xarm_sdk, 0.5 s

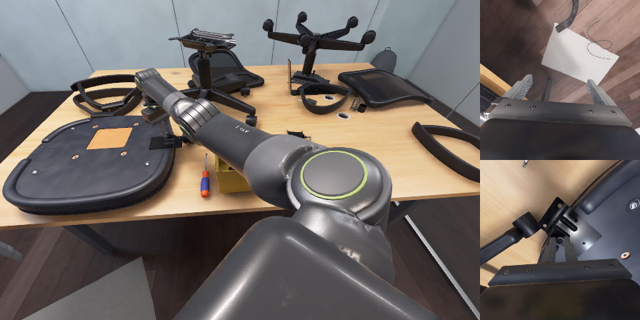R 724 -342 98, 0 0 -100, -7 100 0, 16. L 641 235 67, 0 0 -100, 0 100 0, 110. Camera 110 -62 587, 44 -53 -73, -76 -65 0
right.set_servo_cartesian([724.2, -342.0, 98.4, -180.0, 0.1, -176.1])
right.set_gripper_position(122)
left.set_servo_cartesian([640.8, 234.6, 66.6, 179.9, -0.1, 180.0])
left.set_gripper_position(850)

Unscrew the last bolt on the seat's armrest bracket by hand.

right.set_servo_cartesian([723.6, -342.4, 98.0, -180.1, 0.0, -244.1])
left.set_servo_cartesian([640.8, 234.5, 66.6, 179.9, -0.1, 180.0])
